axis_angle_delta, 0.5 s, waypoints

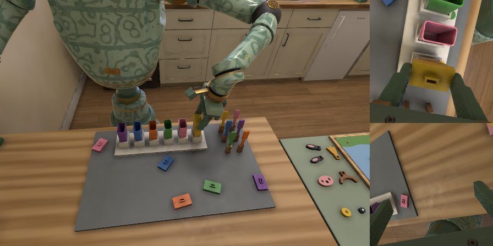R 427 -278 246, 30 37 -88, 0 -92 -39, 110. L 347 328 124, -11 -27 -96, -99 -8 14, 52. Base. Camera 850 251 626, -69 4 -72, 1 100 4

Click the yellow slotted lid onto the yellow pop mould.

left position: -0.5 -0.6 -0.4; rotation: 0.93 -0.36 0.10 9.7; gripper: 4.6
base: 0.0 0.0 0.0
